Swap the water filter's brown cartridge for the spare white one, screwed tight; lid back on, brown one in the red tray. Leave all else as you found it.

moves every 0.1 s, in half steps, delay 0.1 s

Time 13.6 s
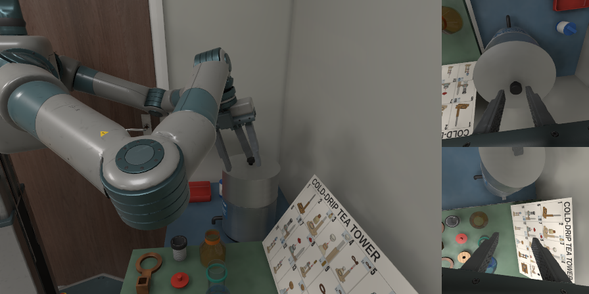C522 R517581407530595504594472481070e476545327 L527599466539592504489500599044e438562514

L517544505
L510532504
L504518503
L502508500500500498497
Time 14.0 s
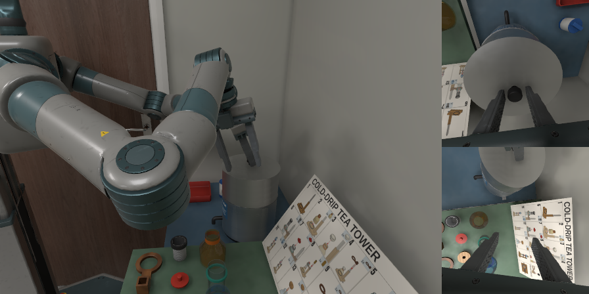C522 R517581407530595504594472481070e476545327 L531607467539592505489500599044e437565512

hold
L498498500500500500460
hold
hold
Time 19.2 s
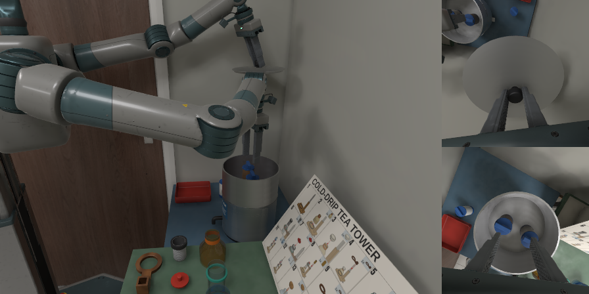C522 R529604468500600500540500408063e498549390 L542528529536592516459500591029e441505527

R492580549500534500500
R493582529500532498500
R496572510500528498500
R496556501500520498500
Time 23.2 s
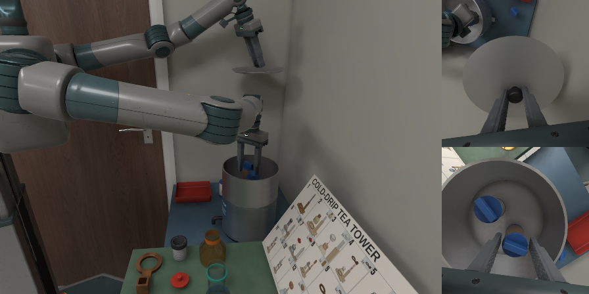C522 R528623477499600501420499560059e499545397 L542529529536592516459500591029e441505527

R496498499500500498500
R498498500500542500500
R498498500500586500500
R496498499500618500500
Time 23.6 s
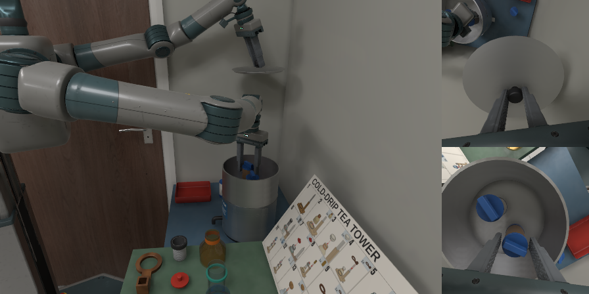C522 R528623477500600500422500563059e499544397 L542529529536592516459500591029e441505527

R496498501500634500500
R496498499500640500500
R498496500500642500500
R498496500500642500500
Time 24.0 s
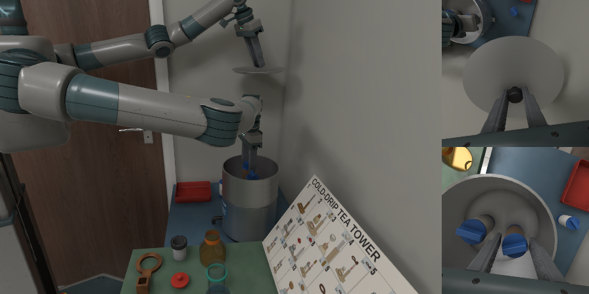C522 R528623477500600500483500599059e498546397 L542529529536592516459500591029e441505526

R496498501500642500500
R496498501500642500500
R496498501500642500500
R498496500500642500500
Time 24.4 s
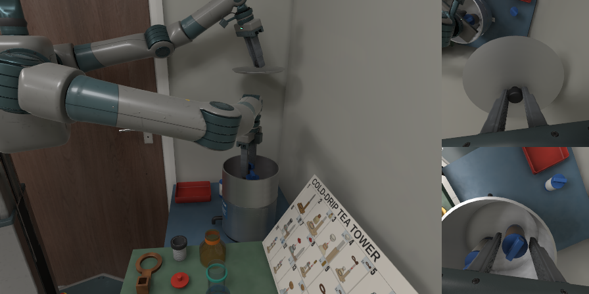C522 R528623477500600500557500582059e498548397 L542529529536592516459500591029e441505526

R498496500500642500500
R496498499500642500500e492526509
R496498499500642500500
R496498501500642500500
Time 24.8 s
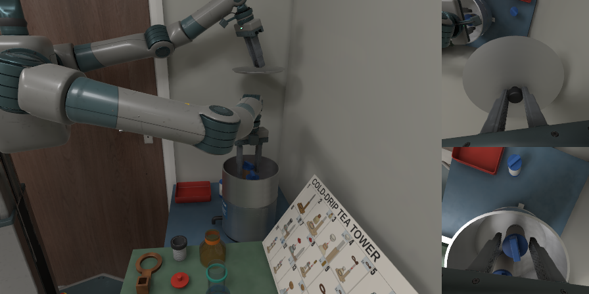C522 R528623477500600500598500519059e497551397 L542529529536592516459500591029e441505526

R496498499500642500500
R496498499498642500500
R498498500498642498500
R496498501498642500500
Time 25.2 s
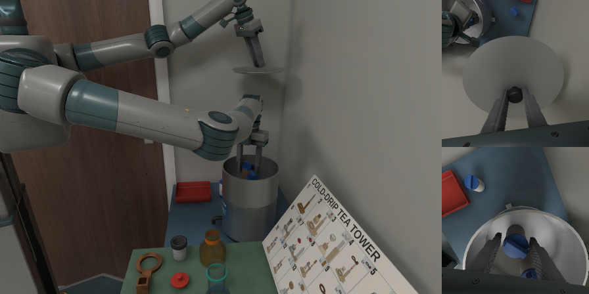C522 R528623476499600500583501444059e496554397 L542529529536592516459500591029e441505527

R498498502500642498500
R498496502500642498500
R496496499500642500500
R496496499500642500500
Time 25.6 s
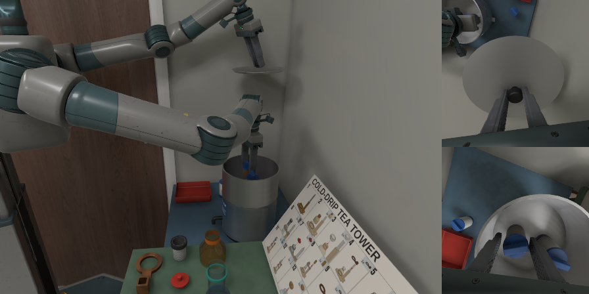C522 R529623477500600500520500402059e495557398 L542529529536592516459500591029e441505527

R496498501500634500500
R496498501498598500500
R496498501498556500500
hold
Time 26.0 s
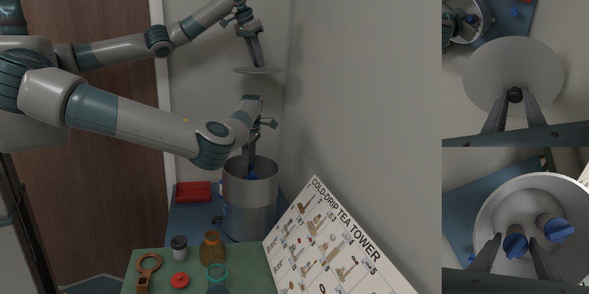C522 R528623477500600500455500411059e494561398 L542529529536592516459500591029e441505527

R498496500500508500460
R498498500500502500460
R498498500500500500460
R498498502500500498490
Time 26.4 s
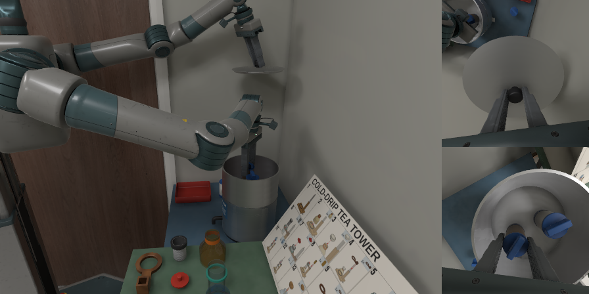C522 R528623476499600500450499414047e494561399 L542528529536592516459500591029e441505527

R498498502500492498490
R498498502500456498490
R498496502500414500500
R498496502502382500500
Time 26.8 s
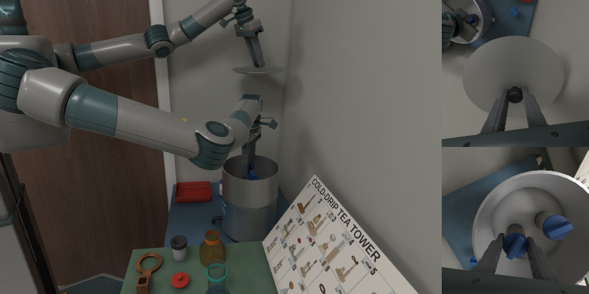C522 R528623476500600499459499409047e494561399 L542529529536592516459500591029e441505526

R500496502502366500500
R500496502502360500500
R500496502502356500500
R499496504502356500500
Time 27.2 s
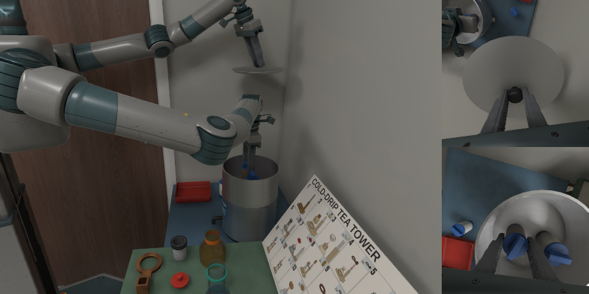C522 R528623476500600499528499404047e495557398 L542528529536592516459500591029e441505526

R499496504502356500500
R497496504502356500500
R497496504502356500500
R497496504502356500500
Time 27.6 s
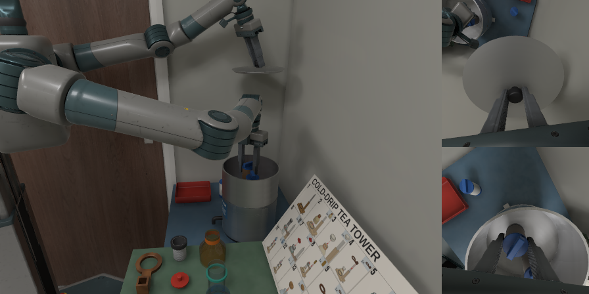C522 R528623476500600499588499452047e496554397 L542528529536592516459500591029e441505526

R497496506502356500500
R497496506502356502500
R495496505500356502500
R495496505500356502500
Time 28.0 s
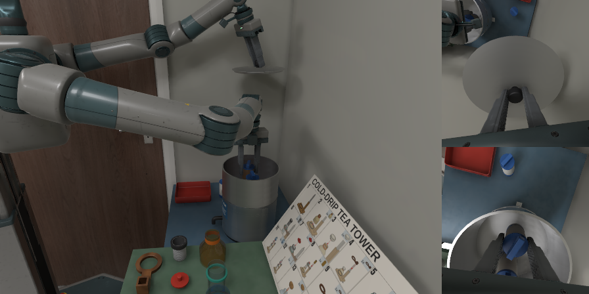C522 R529623476501600500596499527047e497551397 L542528529536592516459500591029e441505527

R495496505500356502500
R495496503500356502500
R493496503500356502500
R493496503500356502500
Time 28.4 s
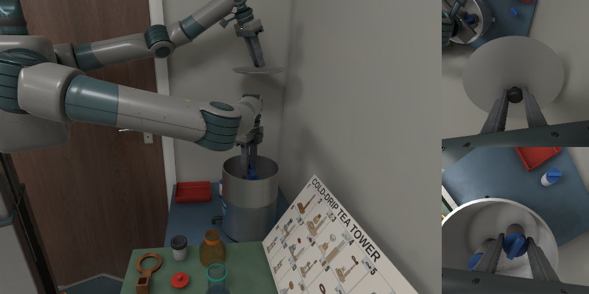C522 R529623476501600500550499587047e498548396 L542529529536592516459500591029e441505527

R493496503500356500500
R493496503498356500500
R493496503498356500500
R493496503498356500500
